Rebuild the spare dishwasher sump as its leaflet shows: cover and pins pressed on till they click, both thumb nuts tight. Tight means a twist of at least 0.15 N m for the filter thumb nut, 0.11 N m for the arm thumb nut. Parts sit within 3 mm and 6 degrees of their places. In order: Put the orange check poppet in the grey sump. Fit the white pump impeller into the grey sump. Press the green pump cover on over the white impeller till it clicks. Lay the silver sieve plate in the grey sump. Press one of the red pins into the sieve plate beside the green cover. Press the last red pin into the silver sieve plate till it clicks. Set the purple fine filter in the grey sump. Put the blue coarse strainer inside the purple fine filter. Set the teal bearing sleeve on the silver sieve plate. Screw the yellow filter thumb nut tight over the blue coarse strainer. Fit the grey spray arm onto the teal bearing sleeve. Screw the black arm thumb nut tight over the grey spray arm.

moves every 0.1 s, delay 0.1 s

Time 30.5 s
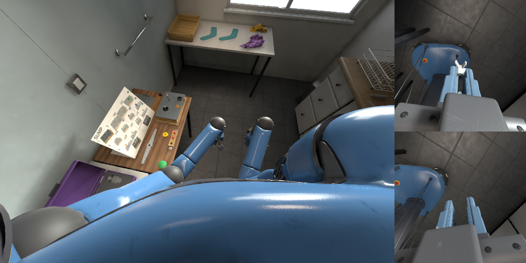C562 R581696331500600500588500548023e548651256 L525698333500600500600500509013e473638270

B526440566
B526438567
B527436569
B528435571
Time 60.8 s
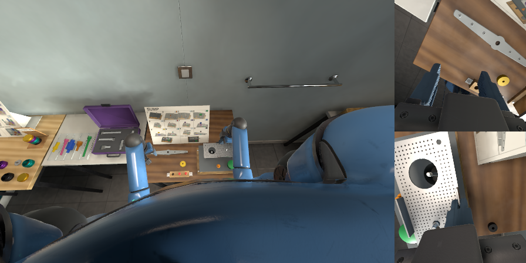C562 R539704336475597499496500600002e550651257 L427700312500600500592500540065e445651235

R500519499
R501520500
R501519500
R500516500
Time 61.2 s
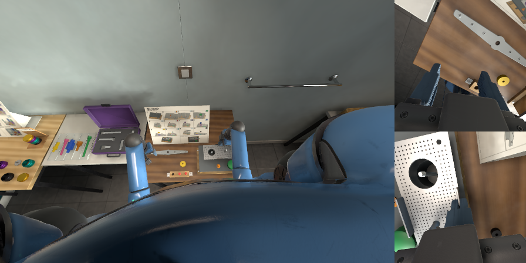C562 R539713336475597499496500600002e550651257 L427700312500600500592500540065e445651235

R500512500
R500507500
R500503499
hold
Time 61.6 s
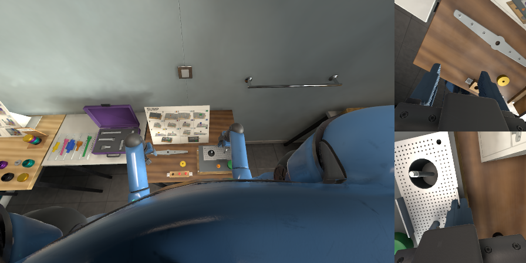C562 R539717336475597499496500600002e550651258 L427700312500600500592500540065e445651235

hold
hold
R500501500500500500530
hold
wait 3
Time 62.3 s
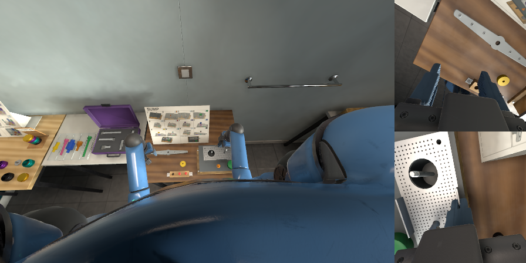C562 R539717336475597499497500600006e550651258 L427700312500600500592500540065e445651235

hold
R500499500
hold
R500494500
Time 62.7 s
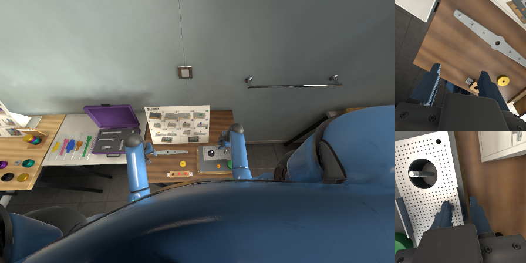C562 R539718336475597499497500600032e550651257 L427700312500600500592500540065e445651235

R500484500
R497475498500501499500
R493469494500501498500
R485471487500501497500
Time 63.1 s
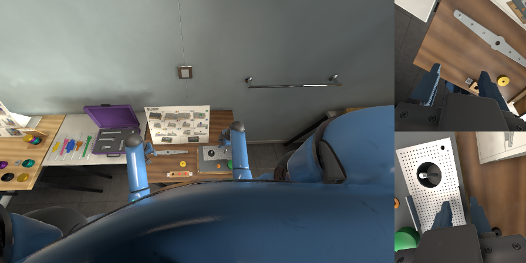C562 R538709335476597499497500600032e550651256 L427700312500600500592500540065e444651235

R474479479500501496500
R464490472500501496500
R458501468499501496500
R456508466499502496500
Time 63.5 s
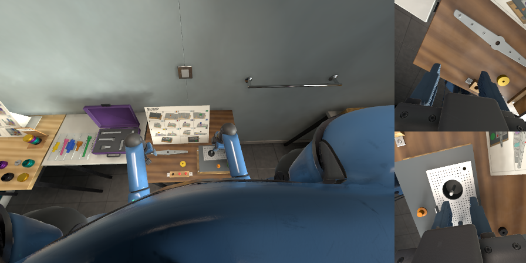C562 R525702326483598500499500600032e551651249 L427700312500600500592500540065e445651235

R455511465500502496500
R455512465500502496500
R455512465500502496500
R455513466500501496500
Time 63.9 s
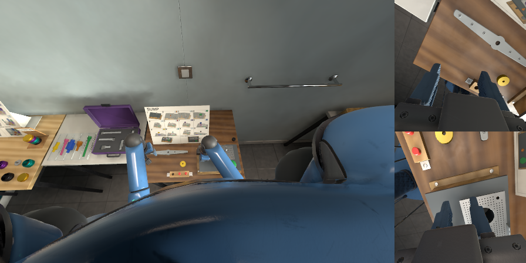C562 R505707310490600500502500600032e558650245 L427700312500600500592500540065e444651235

R455515466499501496500
R458519468499502496500
R463524472499502496500
R473524479499501497500
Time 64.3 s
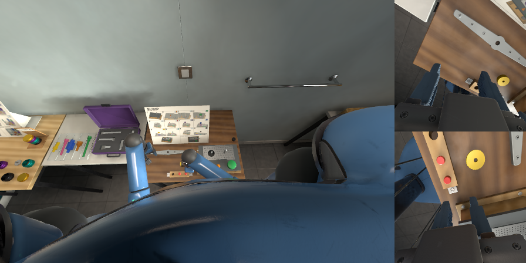C562 R487714296498600501505500600032e557651253 L427700312500600500592500540065e445651235

R486520489
R495514496500500500500
R499506499
hold
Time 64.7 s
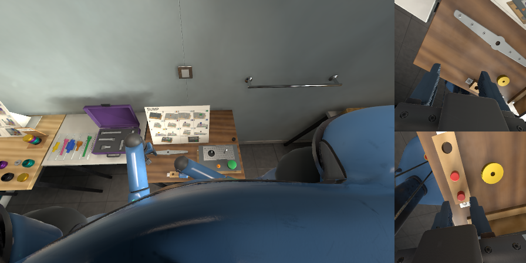C562 R481722291500600501505499600032e552651256 L427700312500600500592500540065e445651235

R500500500499500500500
hold
hold
R500510500
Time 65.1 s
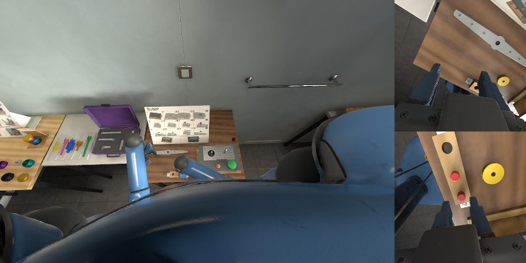C562 R481722291500600500505500600032e552651256 L427700312500600500592500540065e445651235

R500519501
R500520501
R499517501
R499510500
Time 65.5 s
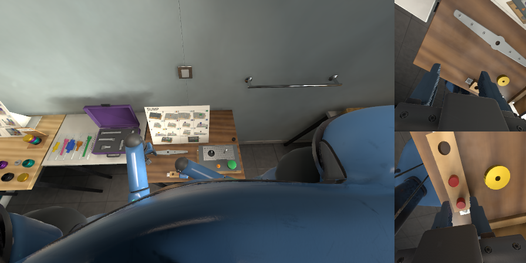C562 R481729292500600500505500600032e551651257 L427700312500600500592500540065e445651235

hold
hold
R500499500500500500468 L500500500500500500467
hold
R500500500
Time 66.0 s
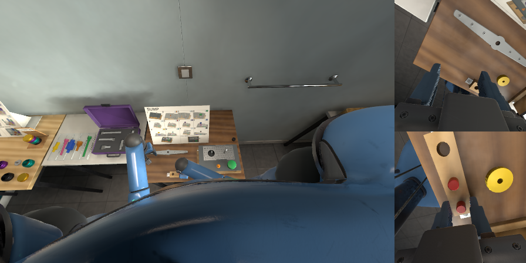C562 R481731292500600500505500600032e550651258 L427700312500600500592500540065e445651235

hold
hold
hold
hold
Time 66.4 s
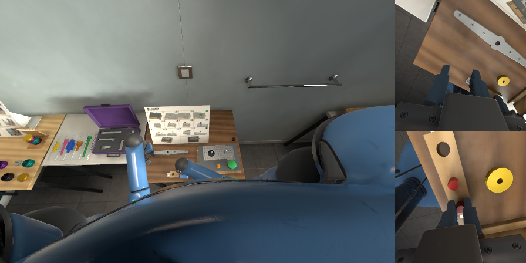C562 R481731292500600500505500600015e550651258 L427700312500600500592500540032e445651235

hold
R500498500
R501489500500501500500
R502477500500504500500 L502500499500501500500
R507467502500511500500 L508503496500504500500
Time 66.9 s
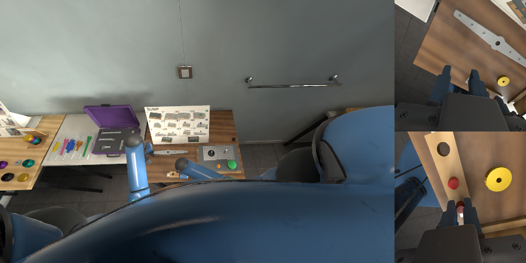C562 R481729292500600500506500600015e551651257 L427700312501600500592500540032e445651235

R516462505500519500500 L517508491500509500500
R532466510500525499500 L528514486500515500500
R546473515500528499500 L537518482500520500500
R554483517500529500500 L542520480500522500500
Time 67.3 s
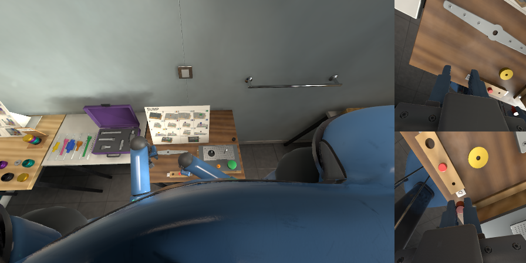C562 R489714294500600500532500595015e558651253 L435704308500600500596500527032e446651230

R558490518500530499500 L544521479500523500500
R560494519501530499500 L544522479500524499500
R560495519501530499500 L543522479500524499500
R559495519500530499500 L540520481501522499500
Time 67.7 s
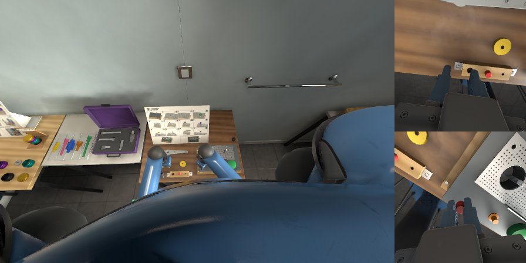C562 R513708302499600499570501572015e564648240 L454713299500600500600500492032e443650221

R559495520500531499500 L535517483501519499500
R560497520500531499500 L526513488500514499500
R559500519500530498500 L516508493500508499500
R552507517500527498500 L508503497500503500500
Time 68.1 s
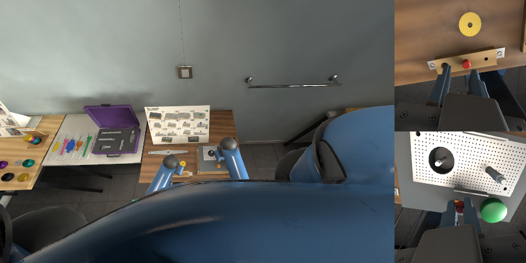C562 R539706311498600499595502532015e555647232 L469721292500600500593500464032e439650219

R543513514500523499500 L502501500499501500500
R527516509501516499500 L500500501
R512516504500510499500
R504510501500505499500
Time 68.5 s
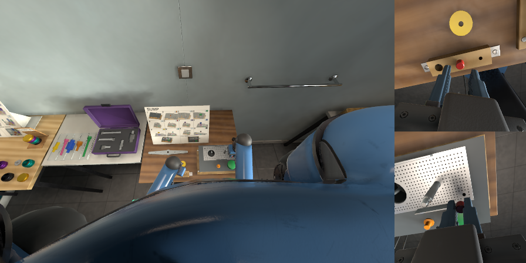C562 R557711316499600500600501499015e547649237 L471722291500600500592500461032e438650219

hold
R500501499
hold
hold
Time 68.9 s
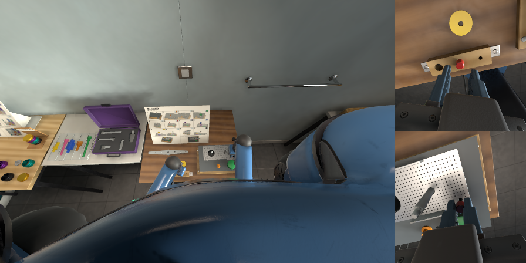C562 R558713317500600500600500494015e547649238 L471722291500600500592500461032e438650220

R500502501
R500504501
R500505501
R500505500
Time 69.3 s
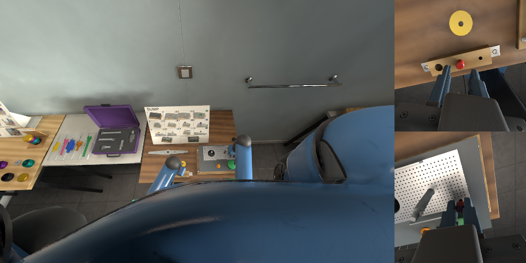C562 R558714317500600500600500494015e547649238 L471722291500600500592500461032e438650220

R500505500
R500505499
R500506499
R500508499
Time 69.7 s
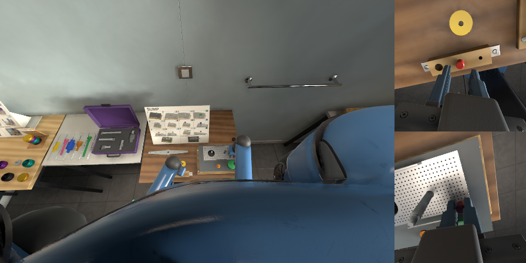C562 R559716317500600500600500494015e547649238 L471722291500600500592500461032e438650220

R500509499
R500510499
R500512499
R500513499
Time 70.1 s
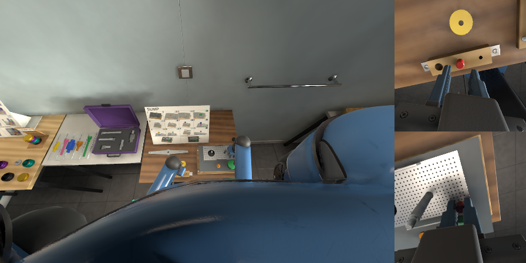C562 R559717318500600500600500494015e548649239 L471722292500600500592500461032e439650220

R500511499 L501500501500500500500
hold
hold
hold
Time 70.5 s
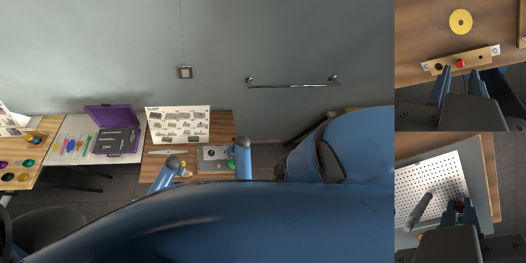C562 R559718318500600501600500494015e548649239 L471722292500600500592500461032e439650220

R500507499
R500504500
R500501500
R500499500
R499498500
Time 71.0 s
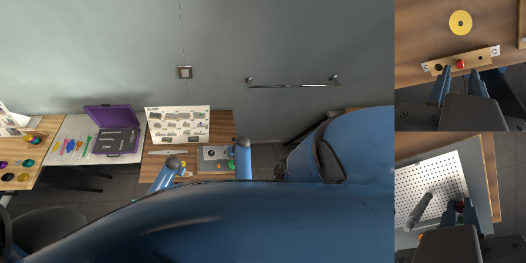C562 R558718317500600500600500495015e547649238 L471722291500600500592500461032e438650219

hold
hold
L499509501
L499519502
L500521501
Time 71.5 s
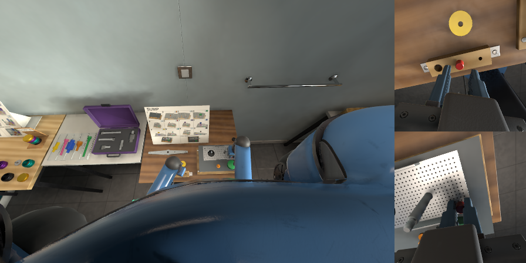C562 R558718317500600500600500494015e547649238 L471723291500600500592500461032e438650220

L500517500
L500510500
hold
hold
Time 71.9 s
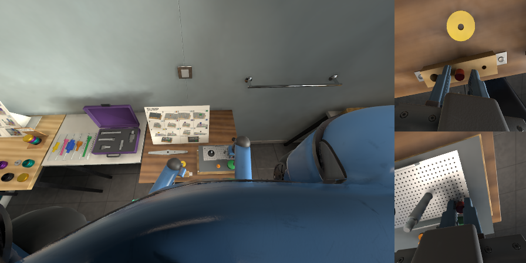C562 R558718317500600500600500494015e547649238 L471731291500600500592500461032e439650221

hold
hold
hold
L499500499
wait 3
R500500500
hold
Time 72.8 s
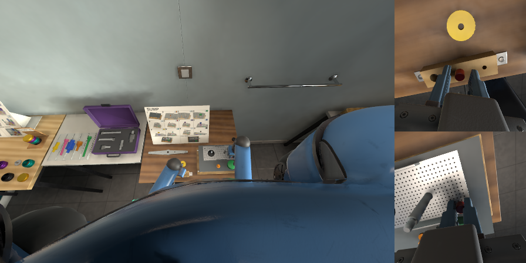C562 R558718317500600500600500495015e547649238 L471731291500600500592500461032e439650221

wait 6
R500500500500500500510 L500500500500500500468
hold
hold
hold
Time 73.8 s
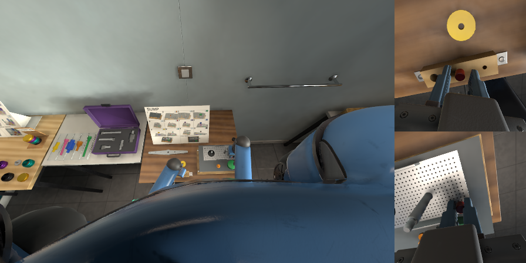C562 R558718317500600500600500495015e547649238 L471731291500600500592500461032e439650222

hold
hold
hold
hold
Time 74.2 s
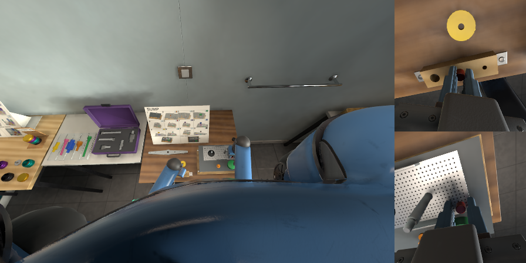C562 R558718317500600500600500495025e547649238 L471731291500600500592500461014e439650221

R500498500 L500497500
R500491500 L501487499
R503483500500501500500 L502476501
R511480500500503500500 L507467506
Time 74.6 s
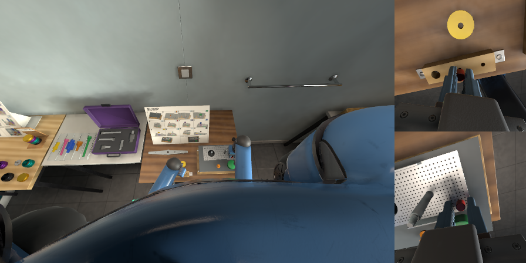C562 R559715317500600500600500494025e547649238 L471727291500600500592500461014e439650221

R521480501500504500500 L514463513
R532479504500505500500 L526468525
R539478505500507500500 L537477535
R540480505500507500500 L543487541
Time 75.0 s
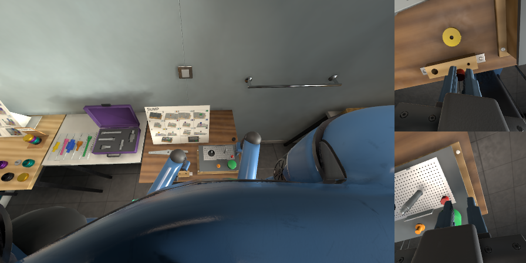C562 R570705318500600500599500487025e545649241 L480713300500600500592500461014e441651227

R535483504499505499500 L545495543
R525488503499504499500 L545497543
R514493501 L544498542
R506496499 L542500539
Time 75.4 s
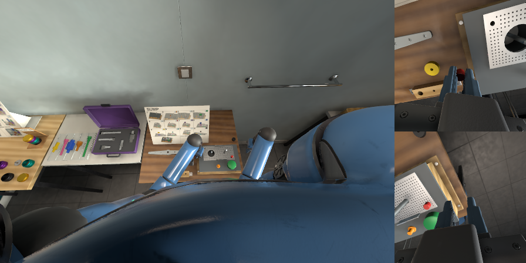C562 R583699319500600500598500480025e545650248 L499710318500600499592500461014e454649248

L535503534
L523506522
L512507511
R499500500 L504505504
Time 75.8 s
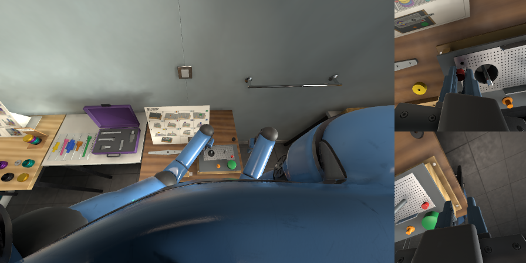C562 R584698319500600500598500480025e545651249 L513712331500600499592500461014e467642266

hold
hold
hold
hold
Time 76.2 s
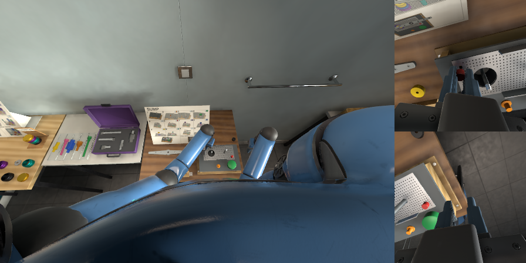C562 R584698319500600500598500480025e546651250 L514713332500600500592500461014e468641267

hold
R500500501 L500500501
R499500501
hold
hold
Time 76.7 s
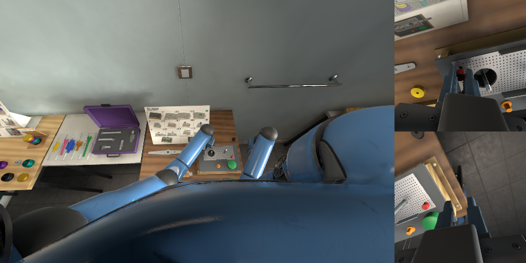C562 R583699319500600500598500480025e546651250 L514713332500600500592500461014e468641267

hold
L500501500
L500503500
L500504500
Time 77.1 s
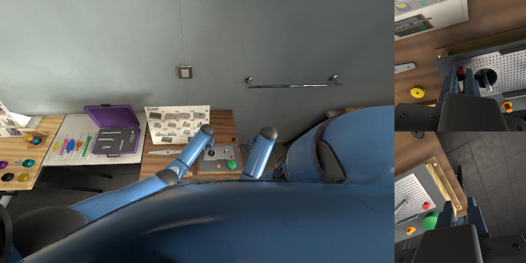C562 R583699319500600500598500480025e546651250 L514713332500600500592500461014e468641267

L500505500
L501505500
L500504500
L500504500
